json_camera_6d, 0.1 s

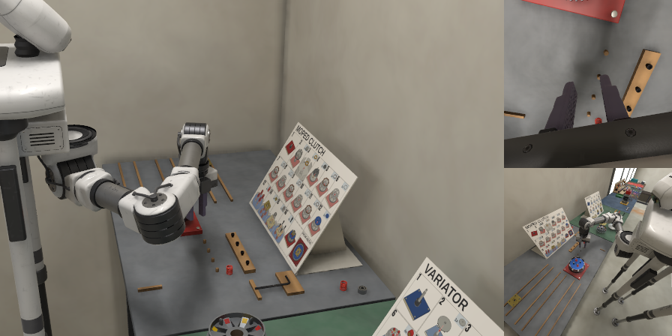R -151 122 1696, -3 92 40, 75 -24 62, 31. Base. Camera 903, 3 -92 -40
{"arm": {"position": [-0.151, 0.122, 1.696], "rotation": [-0.664, -0.316, 0.678, 0.747, -0.243, 0.619], "gripper": 0.031}, "base": [0.000, 0.000, 0.000]}

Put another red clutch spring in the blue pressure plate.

{"arm": {"position": [-0.112, 0.156, 1.655], "rotation": [-0.664, -0.310, 0.680, 0.747, -0.242, 0.619], "gripper": 0.031}, "base": [0.000, 0.000, 0.000]}
